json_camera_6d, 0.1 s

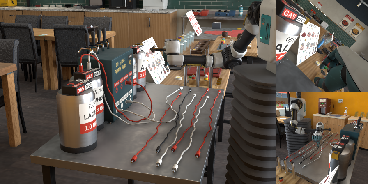R 160 -175 2026, -1 67 74, -3 -74 67, 12, tips 15 28 124, 15 65 125, 7 44 74, -10 40 66, -21 39 59. Base. Camera 630, 0 -95 -30
{"arm": {"position": [0.160, -0.175, 2.026], "rotation": [-0.999, 0.020, -0.027, -0.033, -0.740, 0.671], "gripper": 0.012, "thumb": [0.015, 0.028, 0.124], "index": [0.015, 0.065, 0.125], "middle": [0.007, 0.044, 0.074], "ring": [-0.010, 0.040, 0.066], "little": [-0.021, 0.039, 0.059]}, "base": [0.000, 0.000, 0.000]}

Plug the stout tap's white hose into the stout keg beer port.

{"arm": {"position": [0.168, -0.167, 2.035], "rotation": [-0.993, 0.112, -0.044, -0.113, -0.732, 0.672], "gripper": 0.012, "thumb": [0.015, 0.028, 0.124], "index": [0.015, 0.066, 0.125], "middle": [0.007, 0.044, 0.075], "ring": [-0.010, 0.040, 0.066], "little": [-0.021, 0.039, 0.059]}, "base": [0.000, 0.000, 0.000]}
